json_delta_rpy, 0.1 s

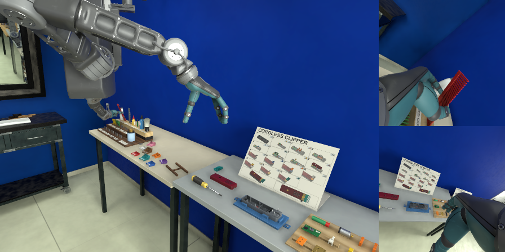R 392 -509 1341, 0 0 -100, 100 0 0, 96, tips 15 -12 123, 21 106 124, 4 106 125, -13 107 122. L 43 896 1019, 88 46 -13, 47 -86 19, 19, tips 14 -24 124, 15 -70 125, 6 -45 64, -10 -43 57. Base. Camera 191 -1182 1534, 21 93 -30, 98 -21 3

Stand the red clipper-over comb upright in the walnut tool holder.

{"left": {"position": {"x": 2.4, "y": 1.6, "z": 0.1}, "rotation": {"roll": -0.7, "pitch": 1.3, "yaw": 0.5}, "grip": 0.04}}
